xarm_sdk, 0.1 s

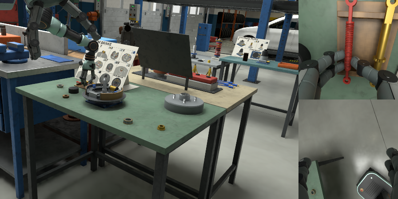R 434 -368 405, 42 -15 -90, -75 -61 -25, 126, tips 0 -75 146, 12 74 147, -12 74 147. L 306 634 29, -6 -8 -99, 61 79 -10, 7, tips 0 12 145, 12 -13 147, -12 -12 147. Base. Camera 591 -994 490, 6 95 -31, 100 -3 8
right.set_servo_cartesian([433.6, -367.9, 405.3, -164.7, -21.8, -56.5])
right.set_gripper_position(850)
right.move_thumb(0.0, -74.9, 145.6)
right.move_index(11.5, 73.7, 146.7)
right.move_middle(-11.5, 73.7, 146.7)
left.set_servo_cartesian([306.3, 634.3, 28.9, -174.1, 0.0, 142.2])
left.set_gripper_position(49)
left.move_thumb(0.0, 11.8, 145.1)
left.move_index(11.5, -12.6, 146.7)
left.move_middle(-11.5, -12.5, 146.7)
base.move(0.0, 0.0, 0.0)

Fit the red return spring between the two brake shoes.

right.set_servo_cartesian([433.7, -368.0, 405.3, -164.6, -21.7, -56.6])
right.move_index(11.5, 73.6, 146.8)
right.move_middle(-11.5, 73.6, 146.8)
left.set_servo_cartesian([306.3, 634.1, 29.2, -174.1, 0.0, 142.2])
left.set_gripper_position(0)
left.move_thumb(0.0, -4.3, 137.8)
left.move_index(11.5, 0.4, 141.7)
left.move_middle(-11.5, -0.3, 141.5)
